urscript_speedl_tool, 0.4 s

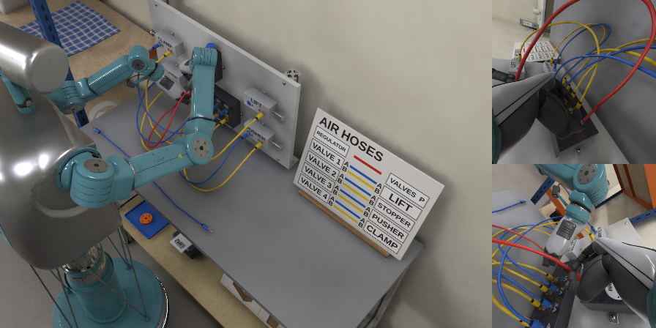R -171 1080 1238, 16 97 17, -66 -2 76, 0, tips 17 36 107, 19 53 109, 7 46 62. L -229 1177 1284, 26 84 48, -75 -13 64, 6, tips 18 -32 106, 18 -62 108, 7 -44 74. Base. Camera 1337, 0 77 64, 100 0 0

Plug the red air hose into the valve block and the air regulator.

speedl(in_tool([0.000, 0.000, 0.000, 0.00, 0.00, 0.00]), a=5) # right
rq_move(255) # right
set_thumb([0.000, 0.000, 0.000]) # right
set_index([0.000, 0.000, 0.000]) # right
set_middle([0.000, 0.000, 0.000]) # right
speedl(in_tool([0.087, -0.073, -0.149, -0.23, 0.29, 0.22]), a=5) # left
rq_move(239) # left
set_thumb([0.000, 0.000, 0.000]) # left
set_index([0.000, 0.000, 0.000]) # left
set_middle([0.000, 0.000, 0.000]) # left
set_base([0.000, 0.000, 0.000])
